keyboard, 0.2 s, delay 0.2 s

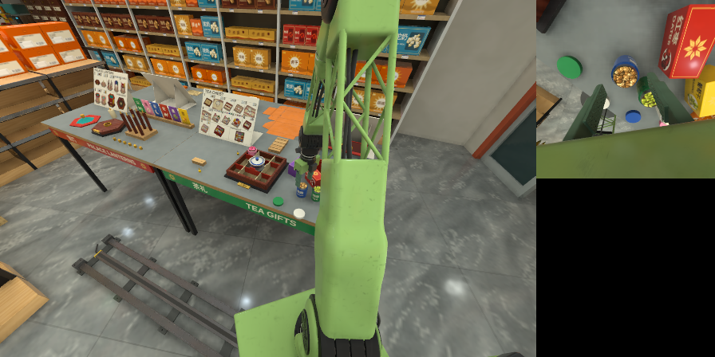R 167 654 671, 0 100 0, 79 0 61, 68. Base. Head -16 43. Camera 746, 0 69 73, 100 0 0

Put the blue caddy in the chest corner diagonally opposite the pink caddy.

> a1 f17 w1
